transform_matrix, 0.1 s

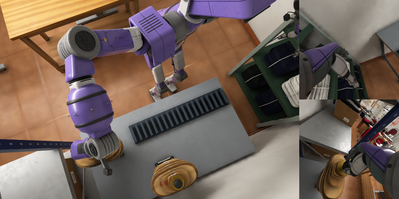R 275 -634 431, 0 0 -100, -45 -90 0, 23, tips 15 27 124, 24 66 125, 6 65 125, -11 43 56. L 366 428 323, 0 0 -100, -100 0 0, 96, tips 15 12 123, 21 -106 124, 4 -106 125, -13 -107 122. Base. Camera 382 -423 1187, -20 13 -97, 55 83 0
right matrix: 0.895 -0.446 0.004 0.275 -0.446 -0.895 -0.001 -0.634 0.004 -0.001 -1.000 0.431; gripper: 0.023; thumb: 0.015 0.027 0.124; index: 0.024 0.066 0.125; middle: 0.006 0.065 0.125; ring: -0.011 0.043 0.056
left matrix: -0.001 -1.000 -0.001 0.366 -1.000 0.001 0.000 0.428 0.000 0.001 -1.000 0.323; gripper: 0.096; thumb: 0.015 0.012 0.123; index: 0.021 -0.106 0.124; middle: 0.004 -0.106 0.125; ring: -0.013 -0.107 0.122
base: 0.000 0.000 0.000

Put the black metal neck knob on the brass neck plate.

right matrix: 0.796 -0.605 0.003 0.273 -0.605 -0.796 -0.002 -0.634 0.004 -0.001 -1.000 0.431; gripper: 0.008; thumb: 0.017 0.053 0.115; index: 0.022 0.053 0.121; middle: 0.006 0.054 0.120; ring: -0.010 0.042 0.056
left matrix: -0.001 -1.000 0.000 0.366 -1.000 0.001 -0.001 0.428 0.001 0.000 -1.000 0.323
